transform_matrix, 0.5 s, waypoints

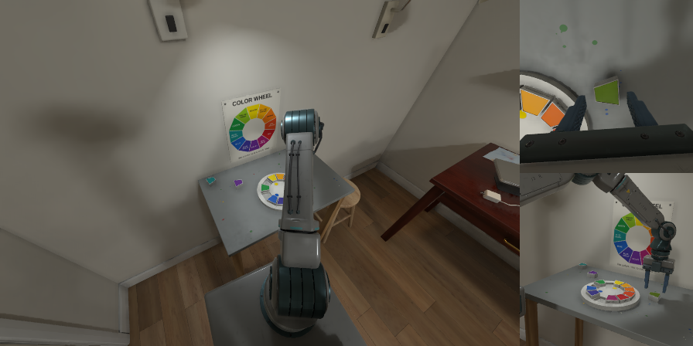R 574 -367 54, 0 0 -100, 9 -100 0, 60. Base. Camera -3 118 750, 63 -28 -72, -40 -92 0
matrix: 0.996 0.086 0.001 0.574 0.086 -0.996 0.000 -0.367 0.001 0.000 -1.000 0.054; gripper: 0.060
base: 0.000 0.000 0.000

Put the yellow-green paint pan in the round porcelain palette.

matrix: 0.996 0.086 0.002 0.575 0.086 -0.996 -0.001 -0.367 0.002 0.001 -1.000 0.029
